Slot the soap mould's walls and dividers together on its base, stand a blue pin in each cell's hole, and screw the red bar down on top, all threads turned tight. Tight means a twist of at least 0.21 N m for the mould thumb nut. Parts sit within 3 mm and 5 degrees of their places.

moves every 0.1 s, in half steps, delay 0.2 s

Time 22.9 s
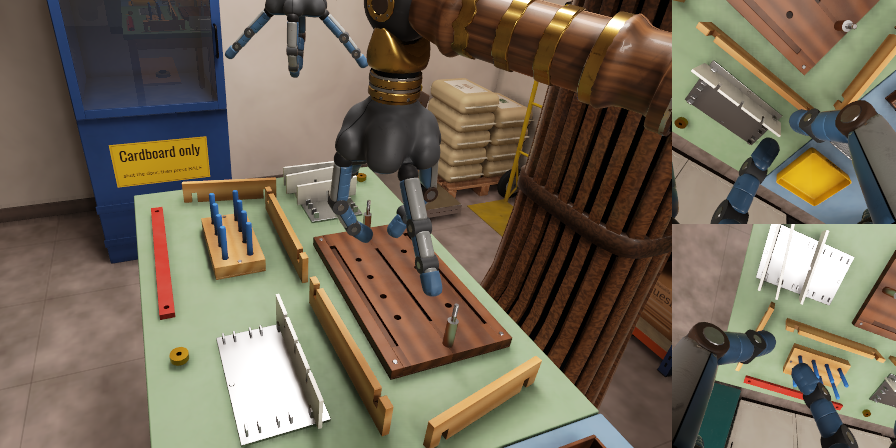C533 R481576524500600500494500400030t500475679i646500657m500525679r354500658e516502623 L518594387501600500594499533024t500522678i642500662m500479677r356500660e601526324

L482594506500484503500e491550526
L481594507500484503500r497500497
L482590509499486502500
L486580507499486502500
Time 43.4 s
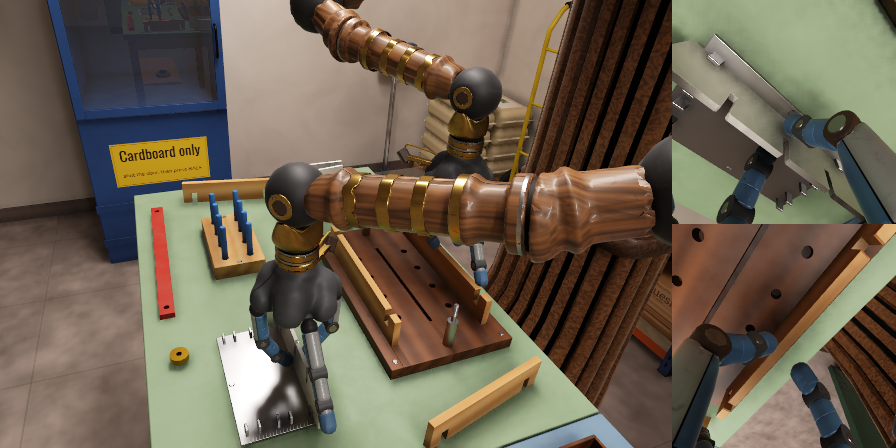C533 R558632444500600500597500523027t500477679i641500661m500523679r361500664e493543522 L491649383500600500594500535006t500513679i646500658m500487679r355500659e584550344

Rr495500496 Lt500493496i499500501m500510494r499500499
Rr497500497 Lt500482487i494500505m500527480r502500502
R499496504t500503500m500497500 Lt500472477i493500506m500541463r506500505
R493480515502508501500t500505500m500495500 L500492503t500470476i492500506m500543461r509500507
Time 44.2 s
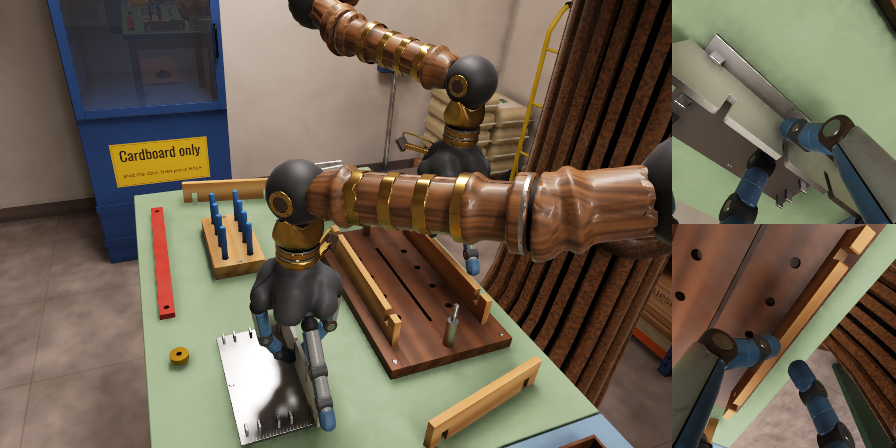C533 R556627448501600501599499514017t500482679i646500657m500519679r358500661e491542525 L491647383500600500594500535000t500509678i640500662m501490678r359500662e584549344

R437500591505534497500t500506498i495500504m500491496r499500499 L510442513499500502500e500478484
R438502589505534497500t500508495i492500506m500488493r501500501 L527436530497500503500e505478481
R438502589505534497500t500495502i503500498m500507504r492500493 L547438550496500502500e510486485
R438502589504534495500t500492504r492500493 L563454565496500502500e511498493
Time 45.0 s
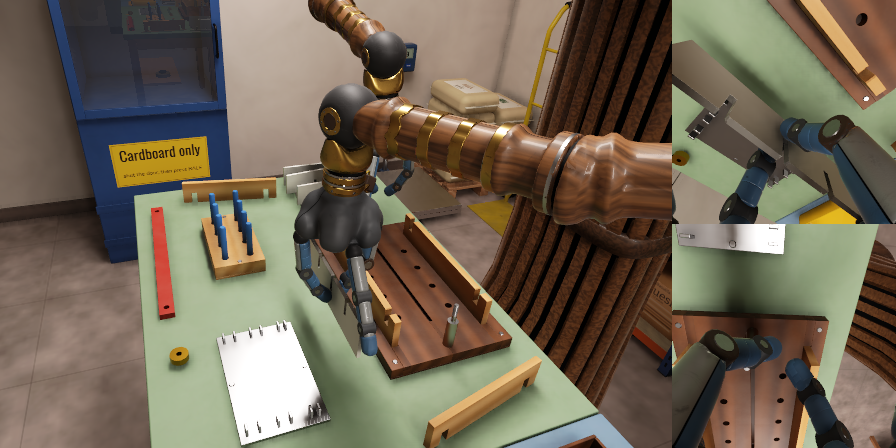C533 R528627486509600505593494463014t500483678i645500659m500516678r355500658e494534577 L506628400496600495593505535000t500509678i639500663m500490678r362500664e589545338

R437502588504534495500 L575490581496500502500e495524519
R437502588502534494500 L575490581496502502500e488524524
R440502588502534494500 L575492581496502502500e484528528
R438502589501534496500 L574498580494500500500e479532535
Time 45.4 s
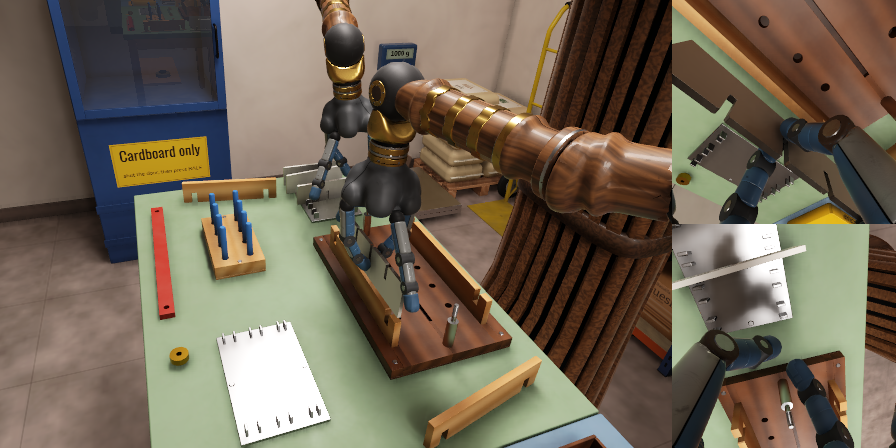C533 R514628506514599504579491440015t500483679i644500659m500517678r354500657e504527600 L522626418494600492593508535000t500509678i639500663m500490678r362500664e590550341

R437502588501534496500 L569510573e481534539
R437502588501534496500 L547540550497500500500e493530530
R438502586501534496500 L522564521e502526520
R443508577501532496500 L507560504e507518511
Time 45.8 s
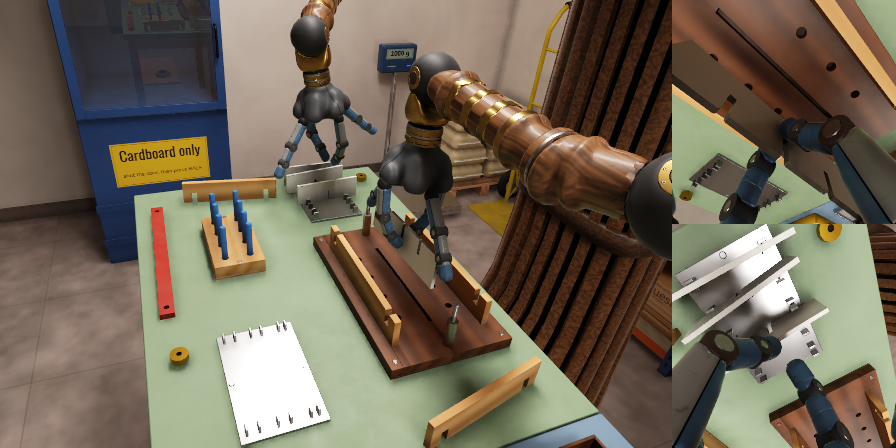C533 R500629525519598500560488421015t500483679i644500659m500517678r354500657e516522616 L537627435493599489593510534000t500509678i639500663m500490678r362500664e587556348

R451516568501528496500 L504540498
R467526546500522497500 L503518497
R486532523501516498500 L503504500
R498520509
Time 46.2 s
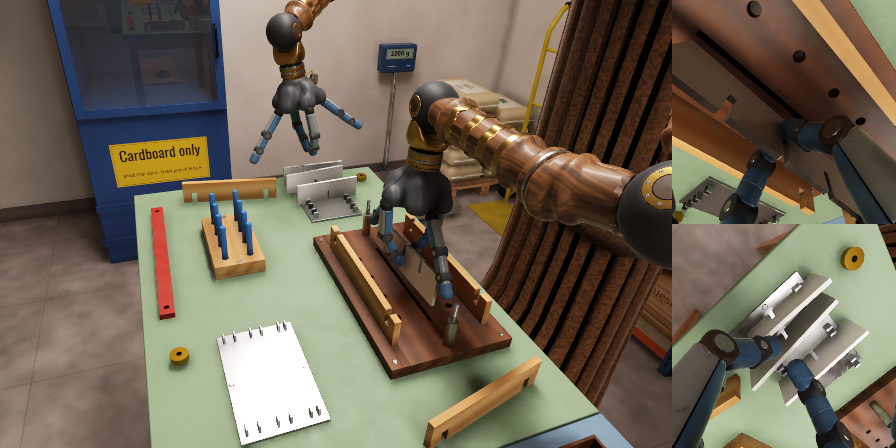C533 R487632542523597495540486409015t500483679i644500659m500517678r354500657e524521625 L538639436493599488593511534000t500509678i639500663m500490678r362500664e588561351

R502504501502502501500
hold
R503498497
hold
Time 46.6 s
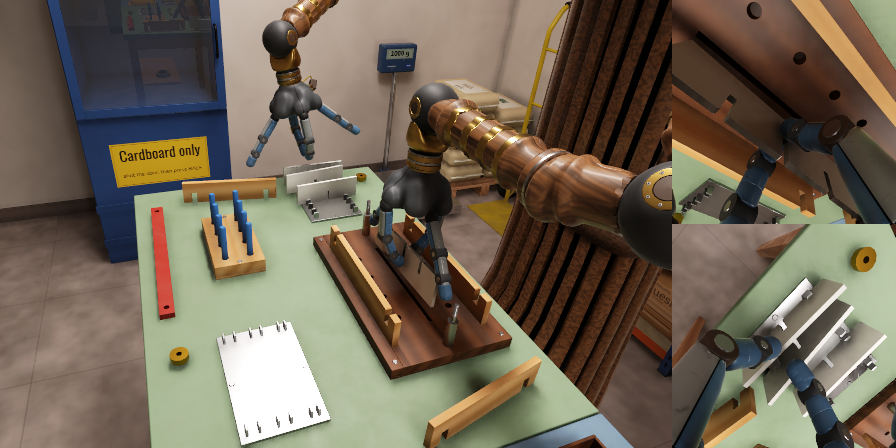C533 R486635544523597494535486407015t500483679i644500659m500517678r354500657e526524625 L538639436493599488593510534000t500509678i639500663m500490678r362500664e588561351

hold
R503498497 L503498497
R504498495e493496496 L504500495
hold
hold
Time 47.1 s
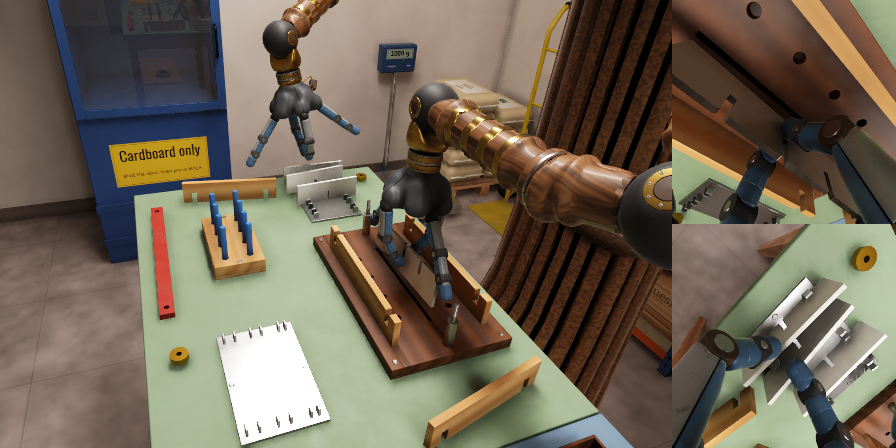C533 R486635544523597494535486407015t500483679i644500659m500517678r354500657e526524625 L538639436493599488593510534000t500509678i639500663m500490678r362500664e588561351

hold
L503508500499500502500
L504516501
L506514500499500502500
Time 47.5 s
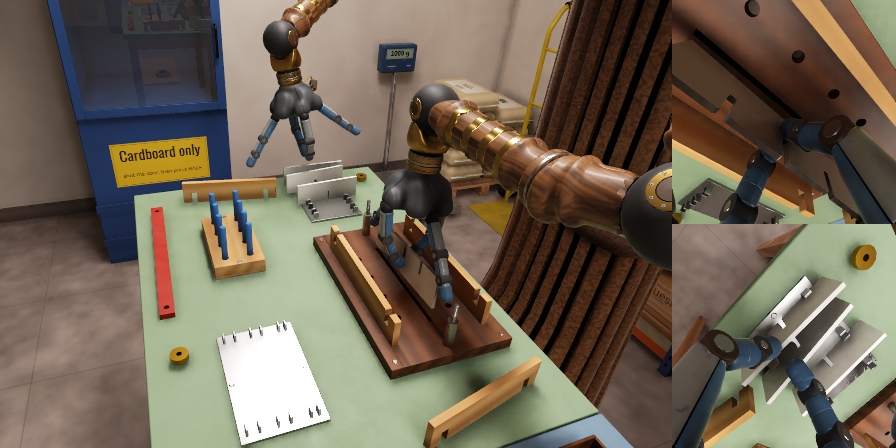C533 R486635543523597494535486407015t500483679i644500659m500517678r354500657e525523625 L538639435493599488593510534000t500509678i639500663m500490678r362500664e588561350

L503508497
L501506498
L503506500
hold
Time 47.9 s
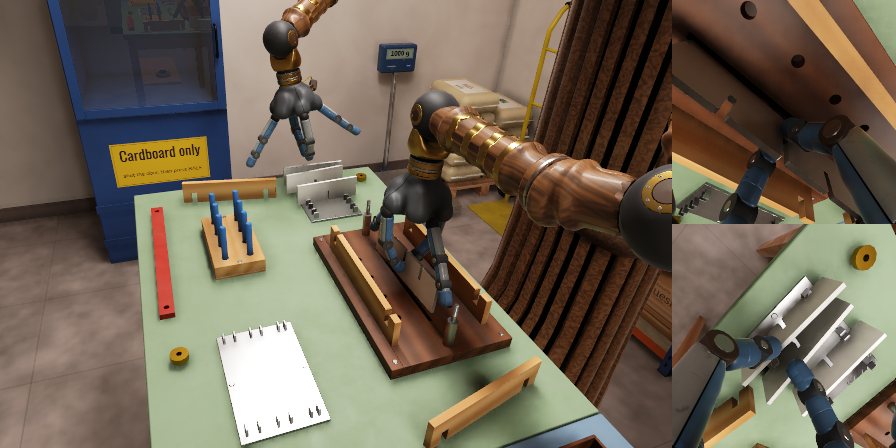C533 R486635543523597494535486407015t500483679i644500659m500517678r354500657e525523625 L539642435492599487593512534000t500509678i639500663m500490678r362500664e589562351

L506500500
L507500501
L507500501t500471478i492500506m499543462
L507500501
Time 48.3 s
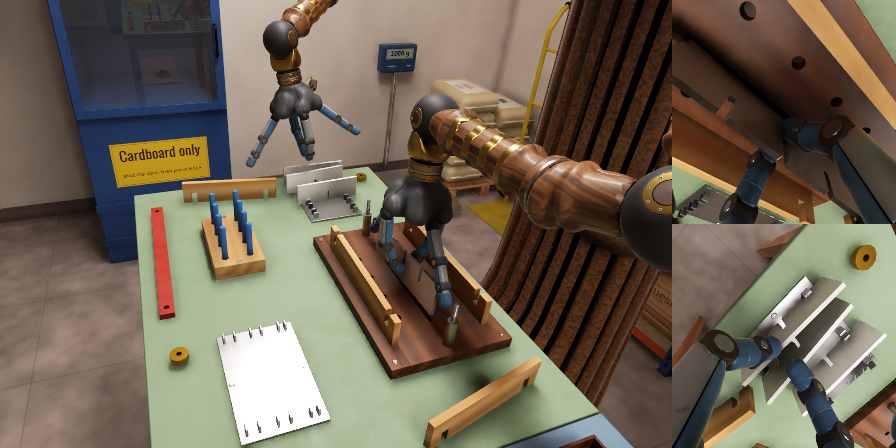C533 R486635543523597494535486407015t500483679i644500659m500517678r354500657e525523625 L539643436492599487593512534000t500508678i639500663m500490678r362500664e589562351

hold
L501502498501500496500
L497504497503500490500
L496504499504500485500
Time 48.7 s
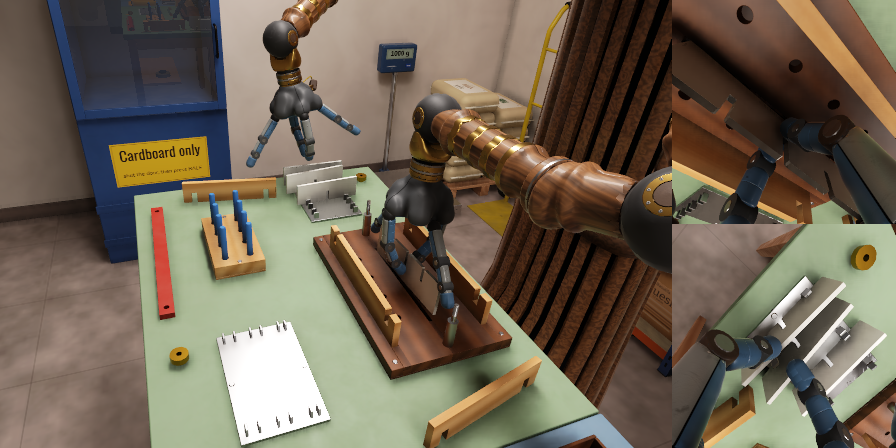C533 R486635543523597494535486407015t500483679i644500659m500517678r354500657e525523625 L540643436492599487593512535000t500509678i639500663m500490678r362501664e589562351

L494506500506500487500
L497506500505500494500
L502504501506500500500
L503504500506500502500
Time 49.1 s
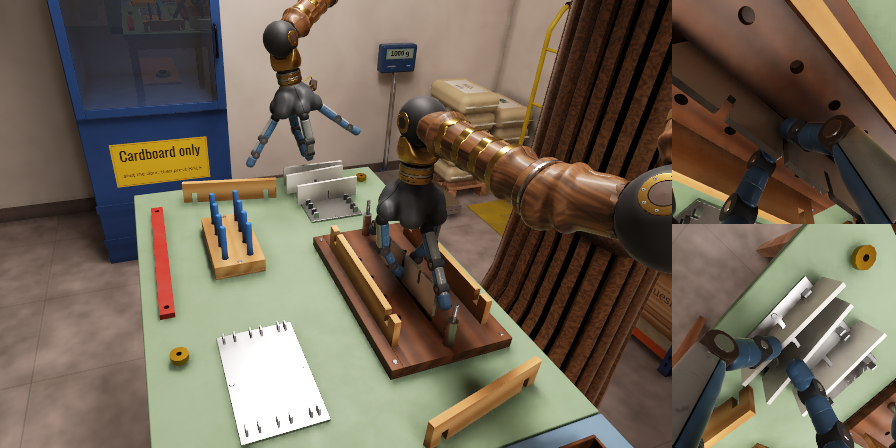C533 R486635543523597494535486407015t500483679i644500659m500517678r354500657e525523625 L538644436501600490594502535000t500509678i639500663m500490678r362500664e588563352

L502504501506500502500
L503504500505500504500
L503502500503500503500
L501502498504500501500
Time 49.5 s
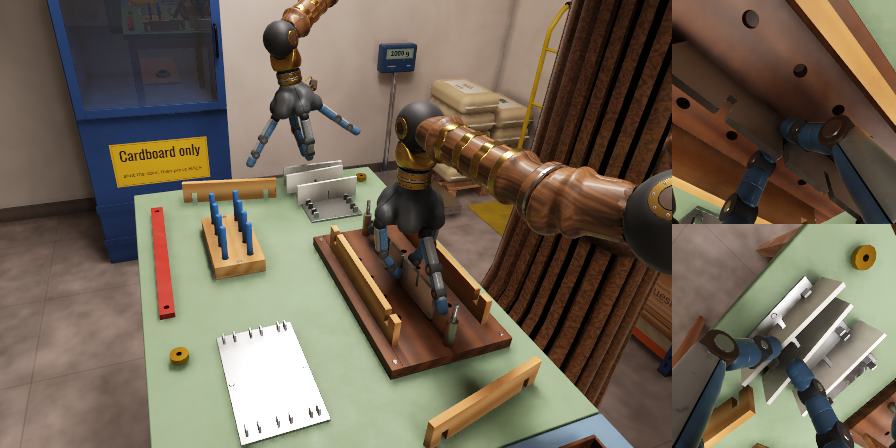C533 R486635543523597494535486407015t500483679i644500659m500517678r354500657e525523625 L538646436501600494594501535000t500509678i639500663m500490678r362500664e591563352

L501502498504500501500
L504502498
L504502498503500503500e502494494
hold
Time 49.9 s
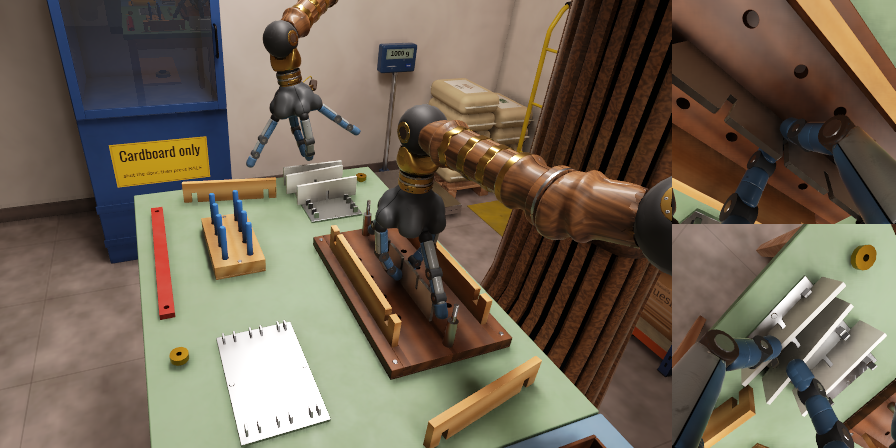C533 R486635543523597494535486407015t500483679i644500659m500517678r354500657e525523625 L538647436500600497593501535000t500509678i639500663m500490678r362500664e593563350

hold
hold
R504508498 Lt500484490i496500503m500525483r504500503
R505520497499500502500 L501498498t500499500i500500501m500501500r500500501
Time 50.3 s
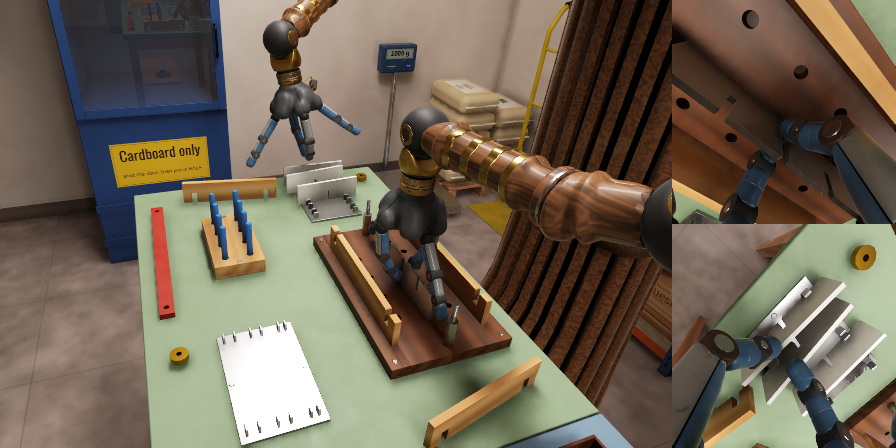C533 R486635543523597494535486407015t500483679i644500659m500517678r354500657e525523625 L538647436499600498593502535000t500509678i639500663m500490678r362500664e594563349

R505524497 Lt500501500m500499500
R504522498 L503496500t500501499i499500501m500499499r501500501
R501518498 L503494500t500501499i499500500m500499499r500500499
R501514498500500500500 L501490498t500502499i500500499m500498499
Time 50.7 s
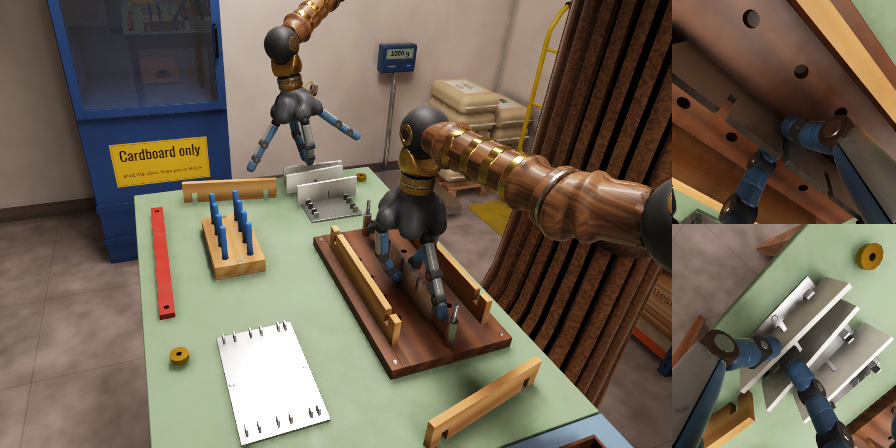C533 R487639543522597494535486408015t500483679i644500659m500517678r354500657e526526624 L538647436499600498593502535003t500510679i641500662m500488680r359500662e594563349

R503508500 L501480498t500508500i502500498m500493500r497500498
R503504500 L503470500t500508500i504500497m500493500r496500497
L503460500i504500497m500495500r492500493
R502500501 L501454498t500502500i503500497r495500496
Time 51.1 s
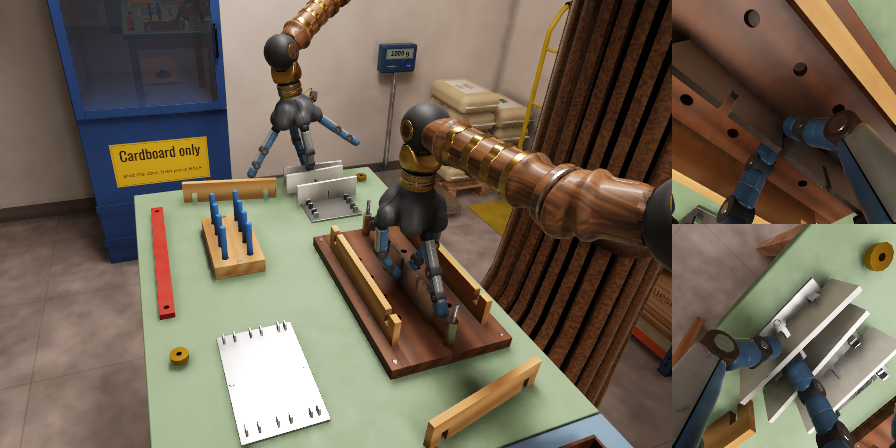C533 R487643543523597494535486408015t500483679i644500659m500517678r354500657e526528623 L538644436499600499593502535009t500514678i640500662m500486678r361500664e593562349

L503454497i502500498
R502500501 L501456498
R502500501 L503474500i502500499r499500499
R502500501t500503500m500498500
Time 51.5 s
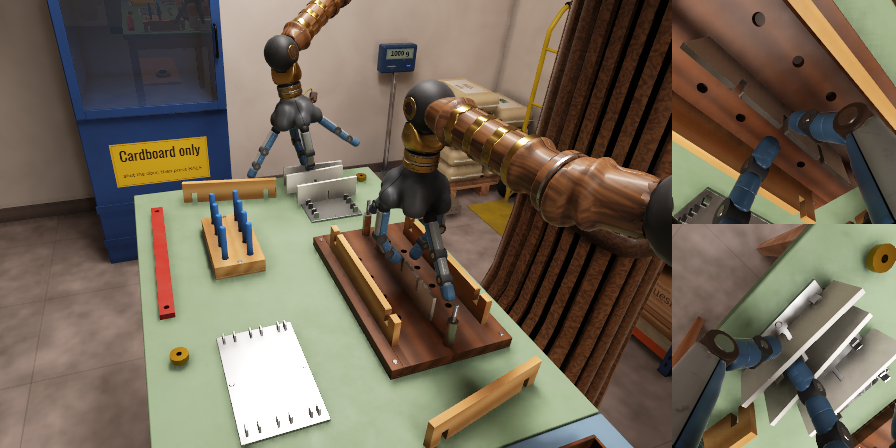C533 R486643543523597494535486408015t500483679i644500659m500517678r354500657e526528623 L538635436499600499593502535019t500520678i644500658m500481678r355500658e593560347

R502500501t500505500m500496500
R503502500
Rt500505500m500495500
Rt500505500m500495500
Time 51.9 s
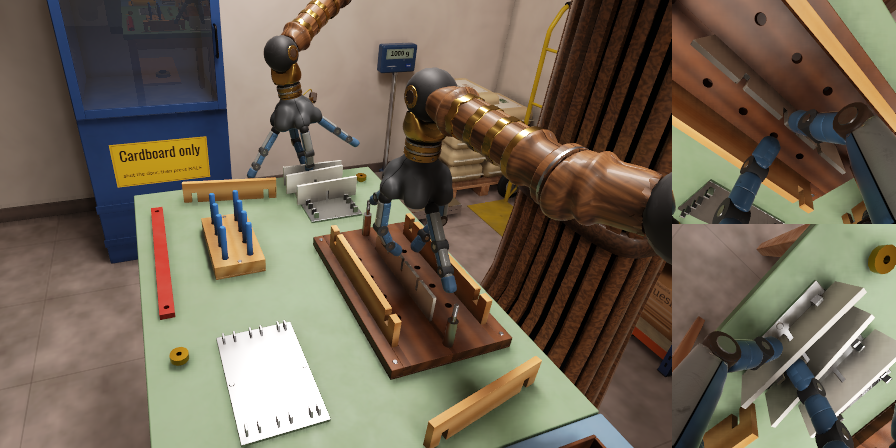C533 R486644544523597494535486408011t500485679i644500659m500516679r354500657e526528623 L538632436499600499593502535019t500520678i647500657m500481678r356500660e592559347

Rt500505500m500495500
Rt500505497m500492495r501500501
Rt500517488i498500501m500475482r505500504 L503498500
Rt500527479i494500505m500461467r507500506
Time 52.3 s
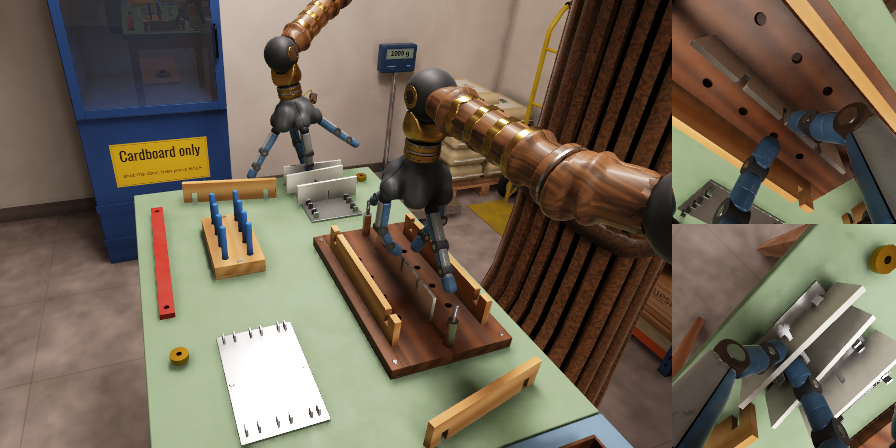C533 R486644544523597494535486408003t500490680i644500659m500512680r354500657e526529623 L538632436499600499593502535019t500520678i646500657m500481678r356500660e592559347

Rt500530476i491500507m500458463r508500506 L503494497500502500500t500502500m500497500
R501492498t500529477i493500505r508500506 L505476491500510500500e490478487
R501486498i495500504r508500506 L508458484500518500500e489462475
R503480500t500528478i498500501r508500505 L518452463501526498500
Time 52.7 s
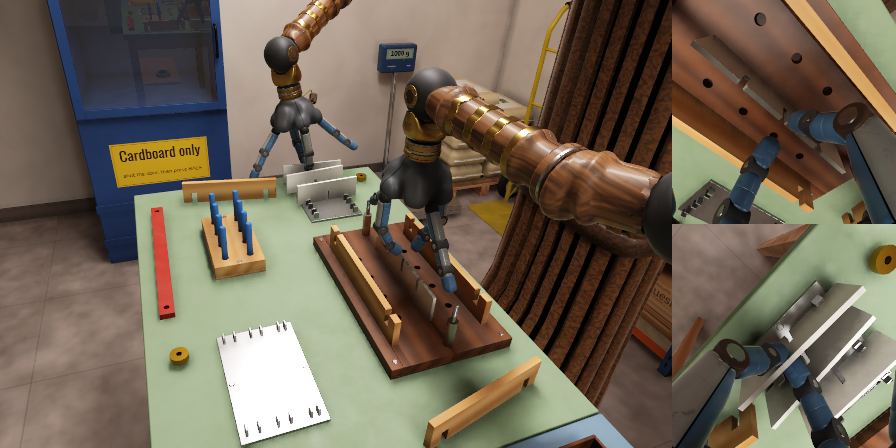C533 R486644544523597494535486408000t500492678i636500666m500510678r360500663e526529623 L538631436499600498594502535020t500520678i646500657m500481678r356500660e592559347

R504472498r508500505 L527456439501532498500
R504456498r508500505 L534470425500536500500
R504440495i496500502r508500505 L537486419500536500500
R509426486i494500504r509500505e488456508 L535494417501534498500
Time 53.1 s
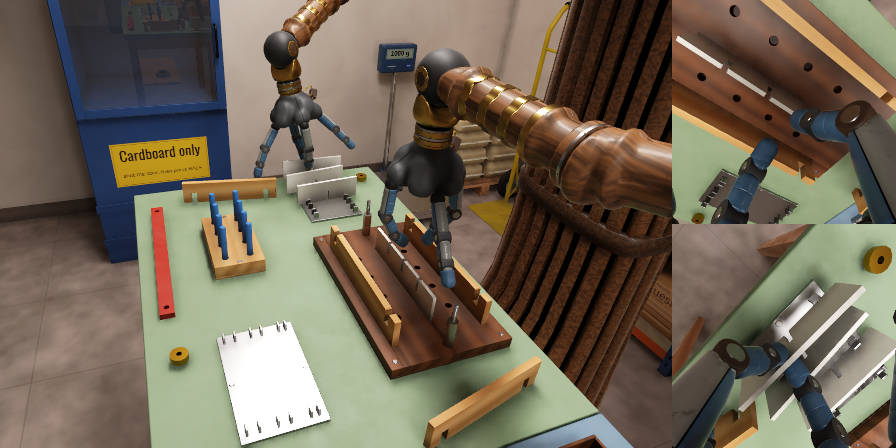C533 R486640544522597494535486408000t500492678i629500671m500510678r370500669e526526624 L541622428499600499599501517024t500522678i646500657m500478678r356500660e594549338

R513418472502500501500i493500504r508500504e480456502 L535498417500534497500e556428448
R525430448503500503500e473472488 L535500417498534499500e557426454
R534448425i498500501r505500502e462490474 L534500416500534500500e562426460
R542468410503500500500i498500501 L535500417501534498500
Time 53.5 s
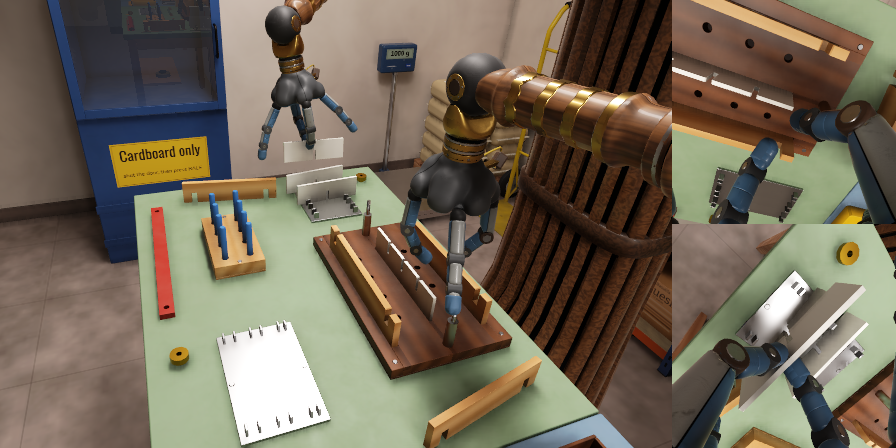C533 R488625541521598494535487407000t500492678i625500673m500510678r380500675e525518626 L549620411499600500599501489024t500522678i646500657m500478678r356500659e608534325

R543480405503500503500 L535498417500536497500
R544488404 L535500417500536500500
R546492405502500501500 L536504420500534500500
R546492405502500501500 L534512422500534500500
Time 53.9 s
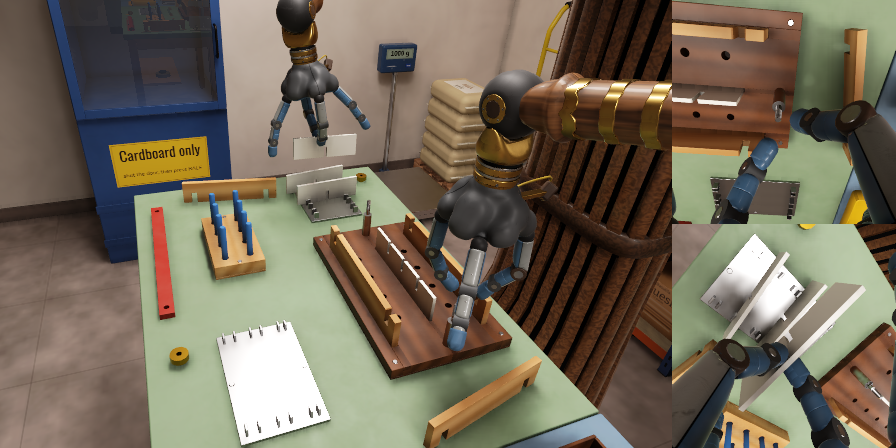C533 R496617522519598496535490407000t500492678i621500675m500510678r384500677e516518619 L556620392499600500593501462024t500522678i646500657m500478678r356500659e622517318

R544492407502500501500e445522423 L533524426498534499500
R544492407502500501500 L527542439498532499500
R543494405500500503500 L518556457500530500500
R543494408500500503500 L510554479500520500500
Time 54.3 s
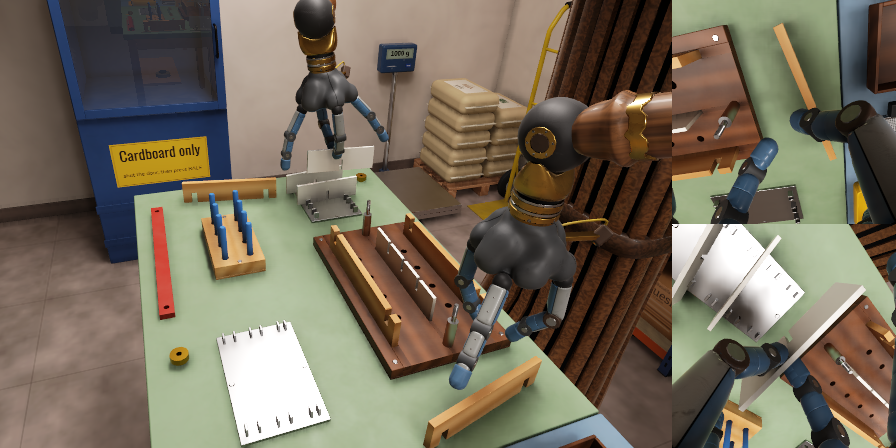C533 R505616501518598498535492407000t500492678i621500675m500510678r384500677e505524604 L564623375499600500579501439024t500522678i646500657m500478678r356500659e634504315

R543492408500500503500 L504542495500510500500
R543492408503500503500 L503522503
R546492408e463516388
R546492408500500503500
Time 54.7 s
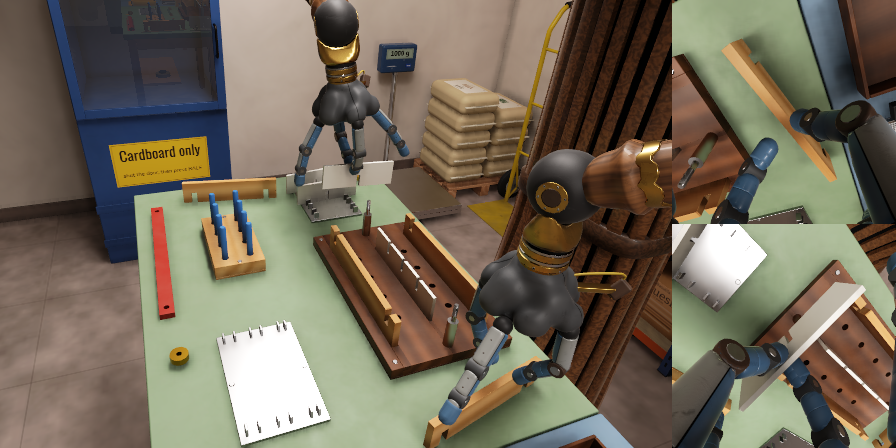C533 R514614480516599500535494407000t500492677i621500675m500510678r384500677e495530584 L566635369500600501568501427024t500522678i646500657m500478678r356500659e634507315

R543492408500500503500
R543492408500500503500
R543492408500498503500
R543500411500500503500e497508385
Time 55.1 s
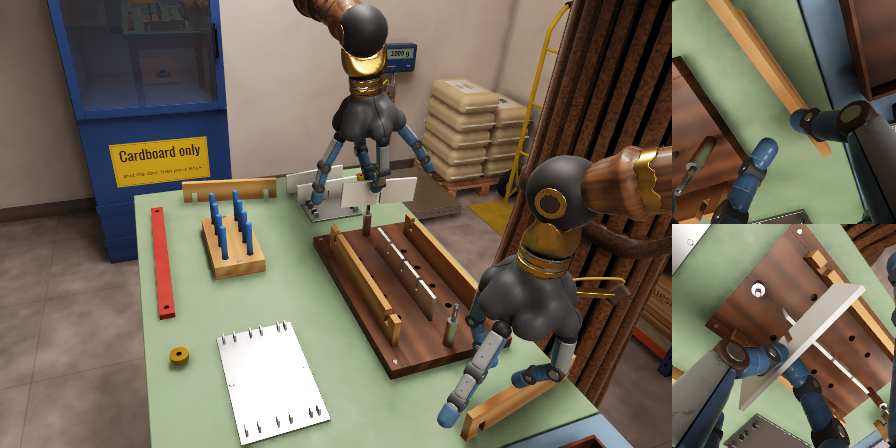C533 R524613459514599502535497406000t500492677i621500675m500510678r384500677e489534559 L566636369500600501568501427024t500522678i646500657m500478678r356500659e634507315

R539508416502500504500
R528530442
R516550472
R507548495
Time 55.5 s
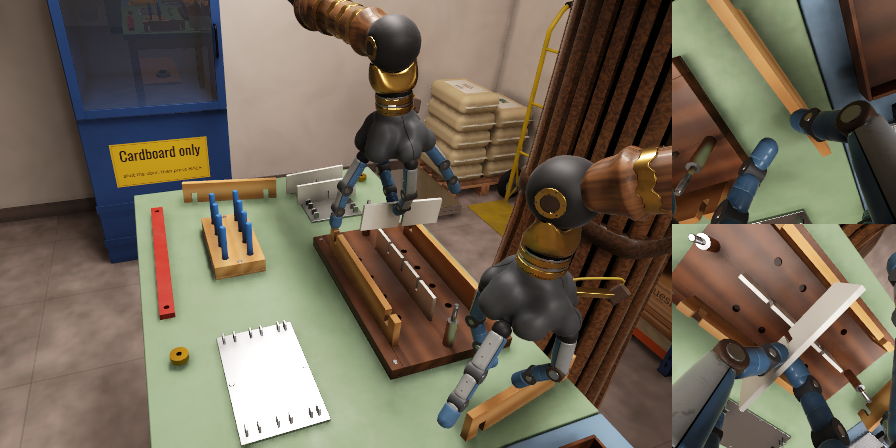C533 R533613439512599504536500407000t500492677i621500675m500510678r384500677e488536534 L566636369500600500568500427024t500522678i646500657m500478678r356500659e634507315

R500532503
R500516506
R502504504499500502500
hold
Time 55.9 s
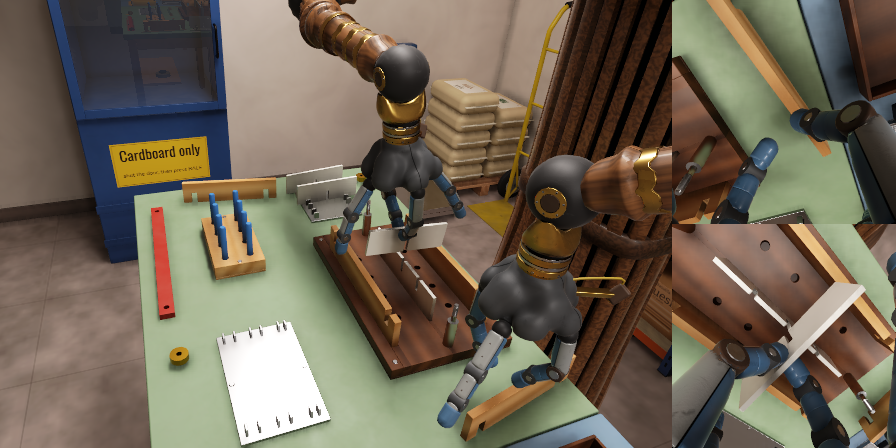C533 R534623435512599504536500407000t500492677i621500675m500510678r384500677e491541529 L566636369500600500568500427024t500522678i646500657m500478678r356500659e634507315

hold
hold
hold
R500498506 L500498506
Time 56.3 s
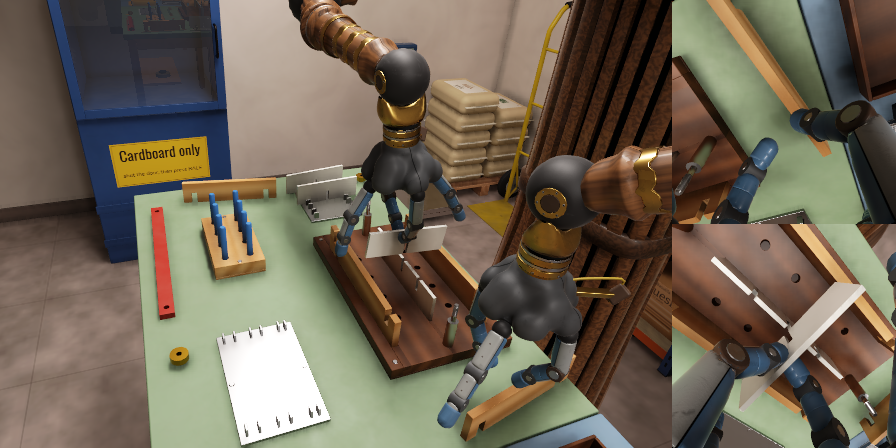C533 R535623435511599504536500407000t500492677i621500675m500510678r384500677e491542530 L566636369500600501568501427024t500522678i646500657m500478678r356500659e634507315

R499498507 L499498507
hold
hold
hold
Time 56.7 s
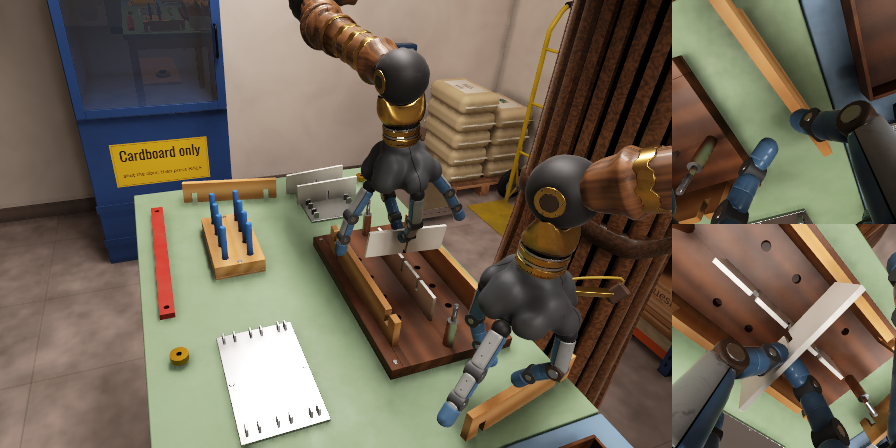C533 R534623436511599504536499407000t500492677i621500675m500510678r384500677e491542530 L566636369500600500568501427024t500522678i646500657m500478678r356500659e634508315

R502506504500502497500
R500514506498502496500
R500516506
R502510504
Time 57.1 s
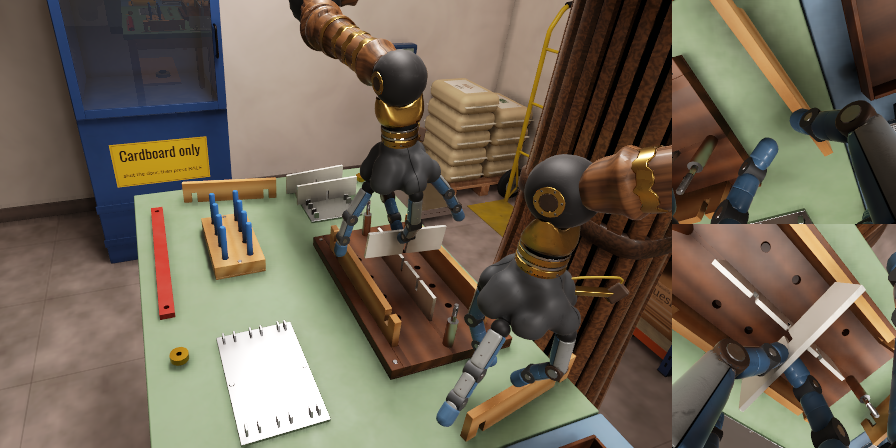C533 R534624436513599504535499406000t500492677i621500675m500510678r384500677e491542531 L566636369500600501568501427024t500522678i646500657m500478678r356500659e634508315

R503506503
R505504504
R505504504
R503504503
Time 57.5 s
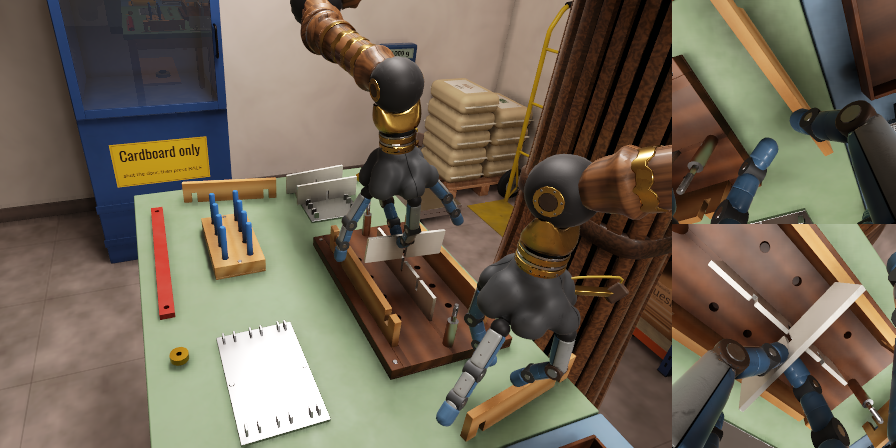C533 R534627436513599503535498406000t500492677i621500675m500510678r384500677e492544532 L566636369500600500568501427024t500522678i646500657m500478678r356500659e634508315

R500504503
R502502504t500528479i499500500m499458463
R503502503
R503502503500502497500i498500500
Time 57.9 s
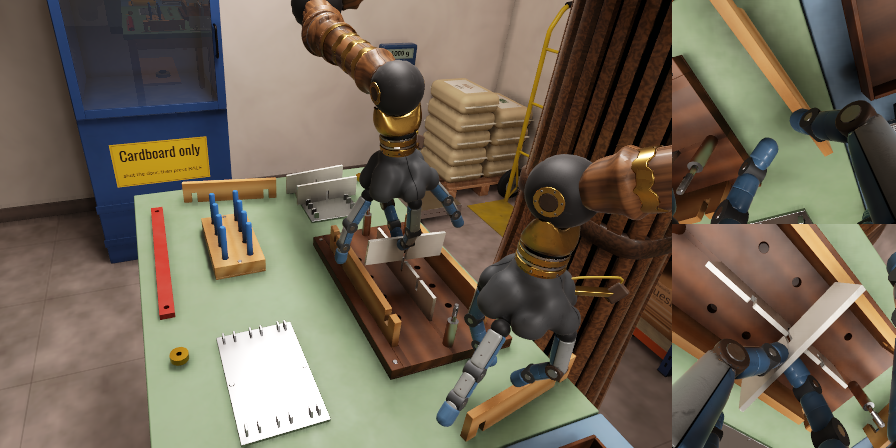C533 R535628436513599503535498406000t500492678i621500675m500510678r384500677e492544532 L566636369500600500568501427024t500522678i646500657m500478678r356500659e634508315

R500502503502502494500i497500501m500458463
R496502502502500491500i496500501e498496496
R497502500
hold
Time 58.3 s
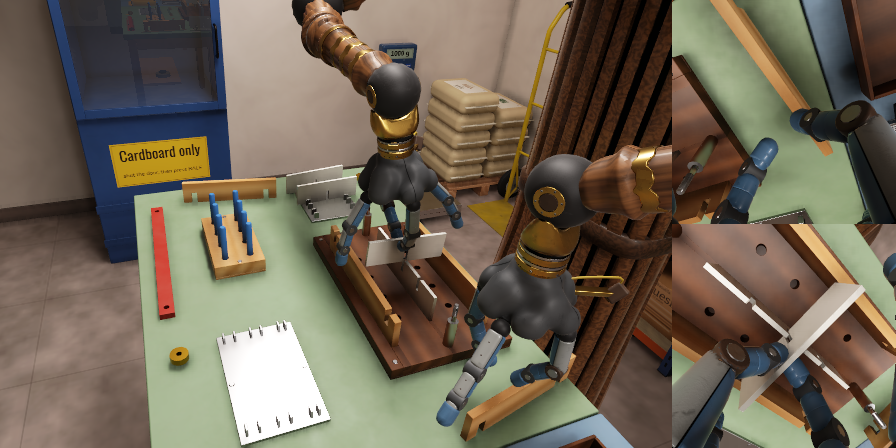C533 R535629436516599504534498406000t500492678i618500676m500510678r384500677e492545532 L566636369500600500568501427024t500522678i646500657m500478678r356500659e634508315

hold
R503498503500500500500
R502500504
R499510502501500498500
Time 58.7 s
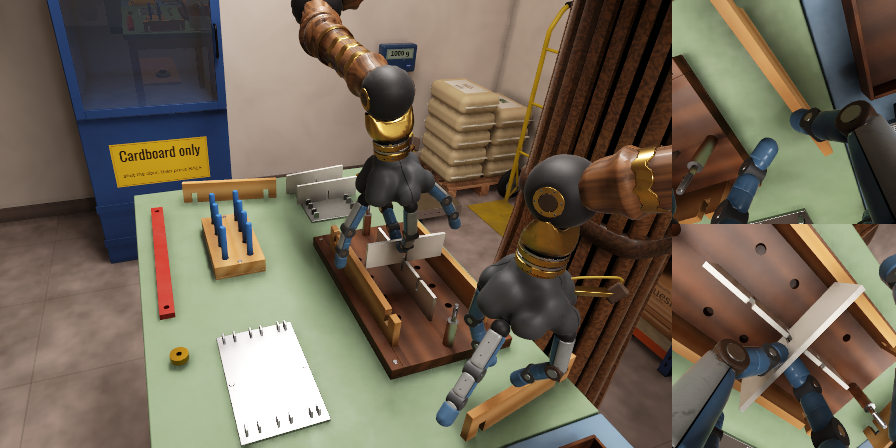C533 R535629436518598504534498406000t500492678i615500677m500510678r384500677e492545532 L566636369500600501568501427024t500522678i646500657m500478678r356500659e634508315

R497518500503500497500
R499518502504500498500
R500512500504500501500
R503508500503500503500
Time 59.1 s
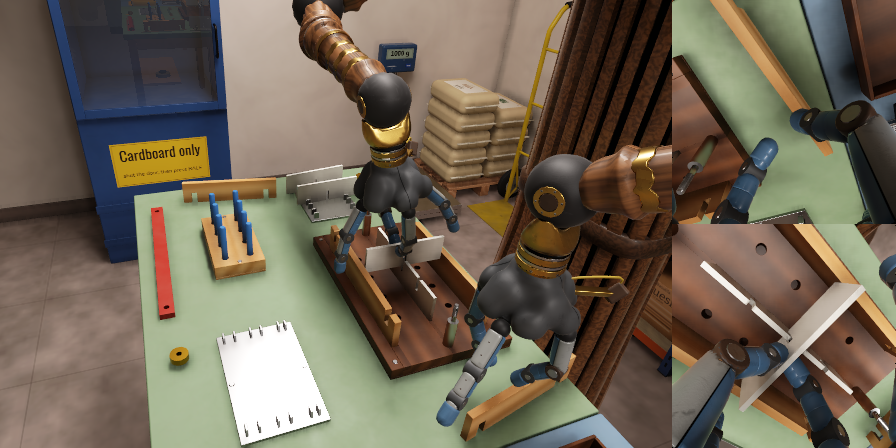C533 R534632436519598506534499406000t500492678i615500677m500510678r384500677e493546531 L566636369500600500568501427024t500522678i646500657m500478678r356500659e634508315

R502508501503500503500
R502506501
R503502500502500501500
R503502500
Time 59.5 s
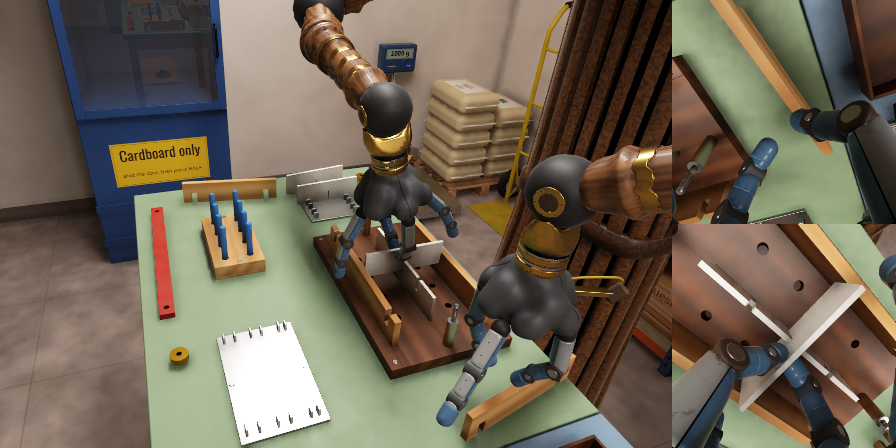C533 R534634435518598509534502406000t500492678i615500677m500510678r384500677e493546528 L566636369500600500568501427024t500522678i646500657m500478678r356500659e634508315

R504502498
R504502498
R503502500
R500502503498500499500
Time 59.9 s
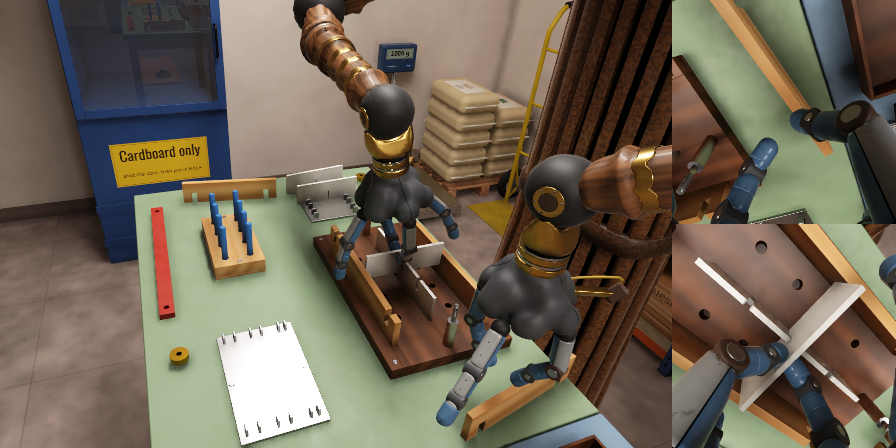C533 R535635435518598509534503406000t500492678i615500677m500510678r384500677e494546527 L566636369500600500568501427024t500522678i646500657m500478678r356500659e634508315

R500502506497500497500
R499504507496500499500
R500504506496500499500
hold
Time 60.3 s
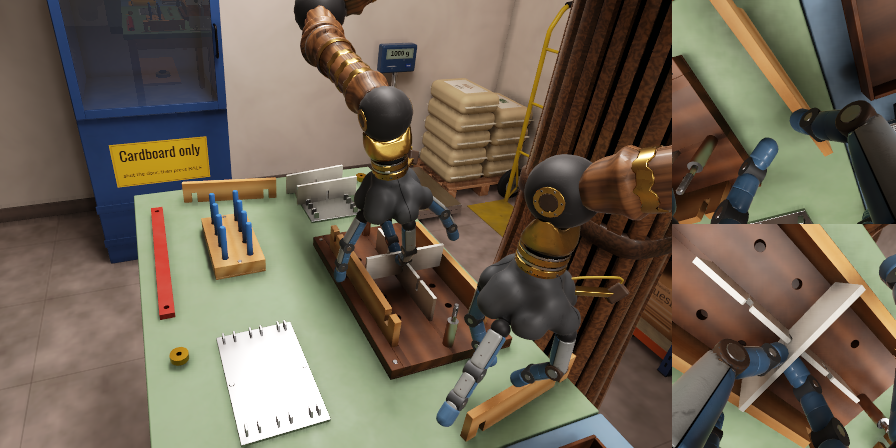C533 R534636435519598508534501406000t500492678i615500677m500510678r384500677e494547528 L566636369500600501568501427024t500522678i646500657m500478678r356500659e634508315

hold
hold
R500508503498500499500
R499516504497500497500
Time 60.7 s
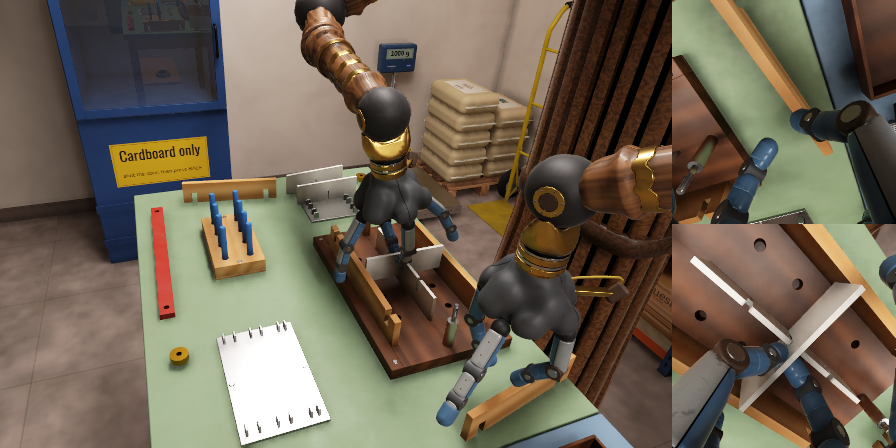C533 R534636435519598507534500406000t500492678i615500677m500510678r384500677e494548529 L566636369500600501568501427024t500522678i646500657m500478678r356500659e634508315

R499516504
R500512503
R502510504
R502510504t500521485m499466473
